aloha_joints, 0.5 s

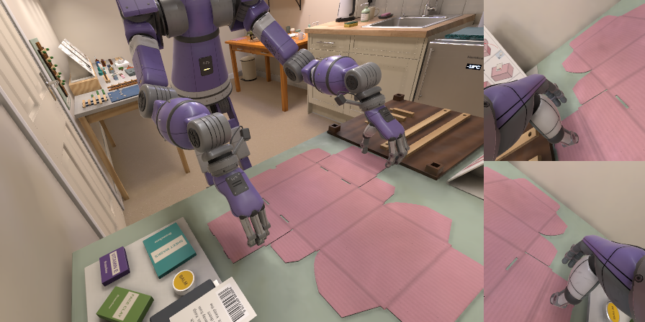R joints 68 10 -25 54 20 -63 10, 666 -157 841, -8 -1 -100, 99 9 -8, 63, tips 15 8 125, 21 86 126, 4 86 125, -12 86 122. L joints 58 19 -15 65 19 -66 11, 634 268 830, -7 -1 -100, -99 -9 7, 63, tips 15 -8 125, 21 -86 126, 4 -86 125, -12 -86 122. Torso joints 469. Base. Camera 1016 -284 1261, -78 29 -56, 43 89 -14
[1.019, 0.333, -0.259, 1.131, 0.330, -1.146, 0.183, 0.65, 0.015, -0.008, 0.125, 0.021, -0.086, 0.126, 0.004, -0.086, 0.125, -0.012, -0.086, 0.122, 1.189, 0.178, -0.440, 0.939, 0.344, -1.105, 0.167, 0.65, 0.015, 0.008, 0.125, 0.021, 0.086, 0.126, 0.004, 0.086, 0.125, -0.012, 0.086, 0.122, 0.469, 0.000, 0.000, 0.000]

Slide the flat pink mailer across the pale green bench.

[1.012, 0.320, -0.263, 1.072, 0.323, -1.082, 0.175, 0.65, 0.015, -0.008, 0.125, 0.021, -0.086, 0.126, 0.004, -0.086, 0.125, -0.012, -0.086, 0.122, 1.201, 0.145, -0.443, 0.794, 0.339, -0.976, 0.140, 0.65, 0.015, 0.008, 0.125, 0.021, 0.086, 0.126, 0.004, 0.086, 0.125, -0.012, 0.086, 0.122, 0.469, 0.000, 0.000, 0.000]
